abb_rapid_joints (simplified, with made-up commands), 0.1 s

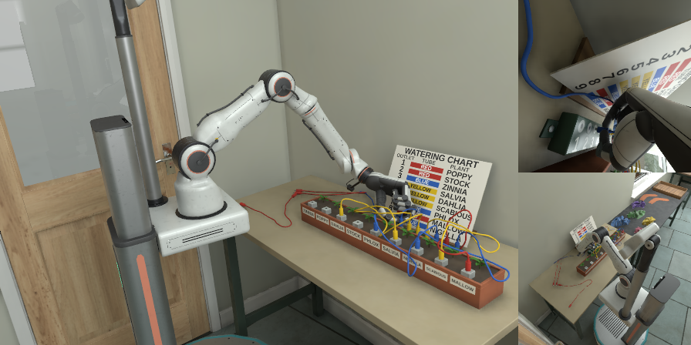R joints 2 53 93 105 -59 -88, 693 -232 855, -27 -71 -65, 94 -35 0, 0, tips 23 54 155, 26 81 157, 9 64 88, -14 62 80, -31 60 72. Torso joints 589. Base. Camera -261 -1296 1558, 36 87 -33, 90 -41 -10
MoveAbsJ [1.6,53.1,92.6,104.6,-58.6,-88.2], v10, fine, tool0;
g_MoveTo 0.0;
Set_thumb [23.2,53.8,154.9];
Set_index [26.0,81.3,157.4];
Set_middle [9.4,64.2,88.5];
Set_ring [-14.3,61.8,79.7];
Set_little [-31.5,59.6,72.3];
Set_torso [588.8];
Set_base [0.0,0.0,0.0];

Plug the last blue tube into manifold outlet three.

MoveAbsJ [1.5,53.4,92.5,104.8,-58.7,-88.2], v30, fine, tool0;
g_MoveTo 0.1;
Set_thumb [28.2,80.8,138.9];
Set_index [31.0,55.3,140.4];
Set_middle [9.4,64.1,89.5];
Set_ring [-14.3,60.8,79.6];
Set_little [-30.9,59.6,72.0];
